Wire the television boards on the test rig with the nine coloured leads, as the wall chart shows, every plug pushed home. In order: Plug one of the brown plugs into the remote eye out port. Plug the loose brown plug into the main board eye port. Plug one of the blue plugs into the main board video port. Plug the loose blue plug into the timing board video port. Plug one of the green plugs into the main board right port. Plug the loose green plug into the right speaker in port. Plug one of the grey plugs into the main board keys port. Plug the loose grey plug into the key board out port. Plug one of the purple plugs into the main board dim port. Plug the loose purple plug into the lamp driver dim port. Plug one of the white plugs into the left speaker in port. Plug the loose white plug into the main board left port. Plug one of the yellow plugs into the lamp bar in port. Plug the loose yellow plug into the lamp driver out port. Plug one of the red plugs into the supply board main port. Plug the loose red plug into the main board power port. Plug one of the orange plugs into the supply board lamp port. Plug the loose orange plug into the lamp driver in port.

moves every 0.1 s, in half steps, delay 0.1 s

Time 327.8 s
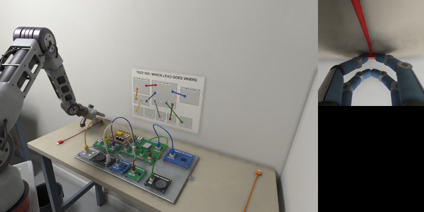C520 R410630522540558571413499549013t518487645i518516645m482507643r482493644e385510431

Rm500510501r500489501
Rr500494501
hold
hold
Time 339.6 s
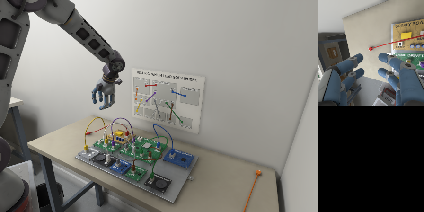C520 R429584468460587528568549445031t518477647i518524647m482523647r482477647e410477382

R425532534454576542500
R429548535450572543500
R436572534447566540500
R448598532448556535500
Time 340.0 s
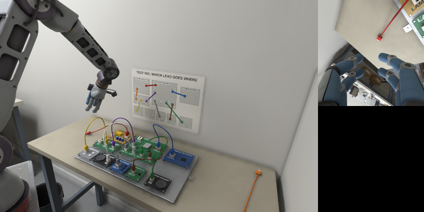C520 R413592475448582523515536408031t518477647i518524647m482523647r482477647e410481391

R461606525454542526500
R472598517464528520500
R481574512475518512500
R488554508483512508500
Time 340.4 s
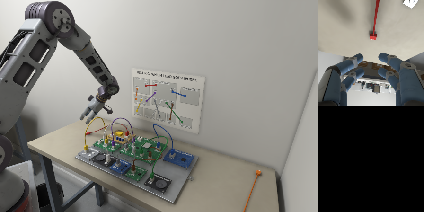C520 R405612479439578514485506401031t518477647i518524647m482523647r482477647e415493408

R494532505490508504500
R499514501
hold
hold
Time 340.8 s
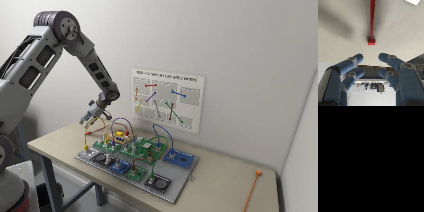C520 R404617480438578512481500402031t518477647i518524647m482523647r482477647e416498414

hold
R497510500499500496500
R496522498498500491500
R493534498498500489500
R493538498499500487500
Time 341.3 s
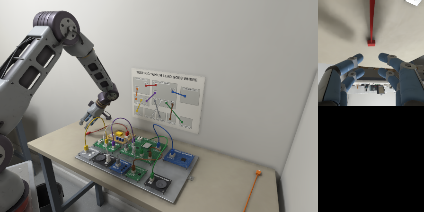C520 R403619480440579511481499402031t518477647i518524647m482523647r482477647e416499414

R493540498499500487500
R496536498
R497528500499500496500
R499518501
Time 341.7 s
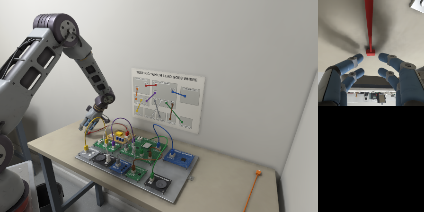C520 R403627479446584511481500402031t518477647i518524647m482523647r482477647e414500417

hold
hold
R500500500
hold
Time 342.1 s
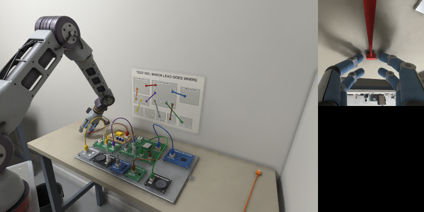C520 R402629479447584510481500402031t518477647i518524647m482523647r482477647e414502418

hold
R497502500
R496504498
R496504498
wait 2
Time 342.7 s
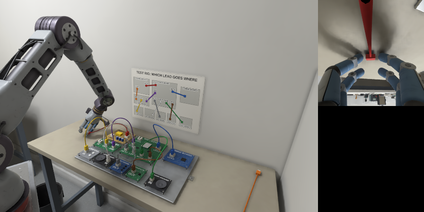C520 R402630479447584510481500402031t518477647i518523647m482523647r482477647e414502418

Rt500504500i500496500m500496500r500504500
Rt500508500i500492500m500492500r500507500
Rt500506500i500489500r500510500
Rt500506500i500494500m500494500r500506500
Rt500505500i500494500m500495500r500506500
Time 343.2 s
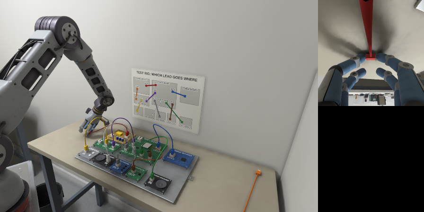C520 R402630479447584510481500402019t518483647i518518647m482517647r482482647e414502418

Rt500515493i500480491m500480491r500518491
Rt500527485i500463477m500465478r500534478
Rt500529483i500459473m500465476r500534476
Rt500522489i500467482m500479488r500520488
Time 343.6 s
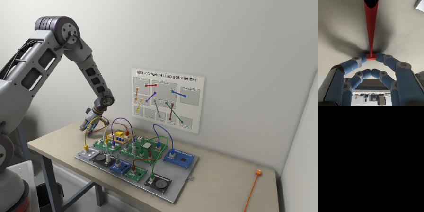C520 R402630479447584510481500402014t518486646i518516647m482505643r482495642e414502418

Rt500515493i500477489m500488494r500511495
Rt501510496i500484493m500495498r500505498
Rr500505498
Ri500483493m500494497
Rt500514494i500479491m500490495r500510496
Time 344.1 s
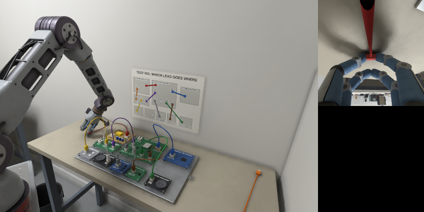C520 R402630479447584510481500402015t518485646i518516646m482506643r482494643e414502419

R499504501t500517492i500475488m500486492r500514493
R499506501i500474487m500485492r500515492
Rt500521490i500470485m500481490r500518490
Rt500524488i500465481m500477486r500523486
Rt500528485i500461476m500472482r500527482
Rt500531482i500457471m500469478r500531478
Rt500534479i500453466m500465473r500535473
Rt500533479m500508504r500492504
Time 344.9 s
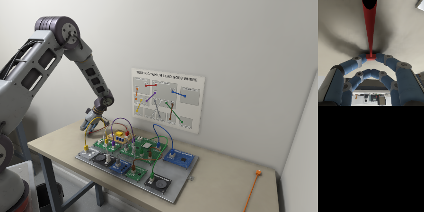C520 R402630479447584510481500402013t518486646i518515646m482505642r482495642e414502419

hold
hold
hold
hold
hold
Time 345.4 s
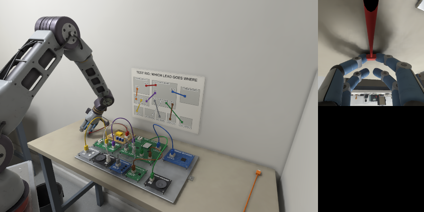C520 R402630479447584510481500402013t518487646i518515646m482512646r482487646e414502419

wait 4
R501486499504498499500
R506464497509496498500
R510436493516494496500
R516414491520490495500
